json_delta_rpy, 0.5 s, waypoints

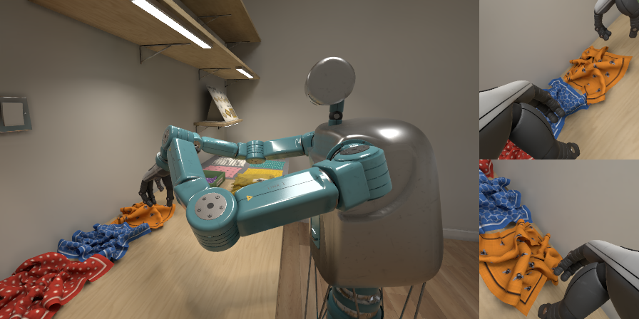R 728 -131 878, 1 0 -100, 97 23 1, 50, tips 15 15 124, 21 79 126, 4 80 125. L 625 117 927, -8 -4 -100, -99 13 7, 45, tips 15 -17 124, 21 -77 125, 4 -77 125. Base. Camera 251 741 1220, 19 -96 -22, -98 -20 1

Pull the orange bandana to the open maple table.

{"right": {"position": {"x": 21.6, "y": 0.6, "z": -62.2}, "rotation": {"roll": 0.1, "pitch": -0.8, "yaw": 2.8}, "thumb": {"thumb_x": 0.1, "thumb_y": 0.2, "thumb_z": 0.0}, "index": {"index_x": 0.0, "index_y": 0.2, "index_z": 0.0}, "middle": {"middle_x": 0.0, "middle_y": 0.1, "middle_z": 0.0}}, "left": {"thumb": {"thumb_x": 0.2, "thumb_y": -0.1, "thumb_z": 0.0}, "index": {"index_x": -0.1, "index_y": 0.2, "index_z": 0.0}, "middle": {"middle_x": 0.0, "middle_y": -0.4, "middle_z": 0.0}}, "base": {"forward": 0.0, "left": -0.3, "turn_left": 0.0}}
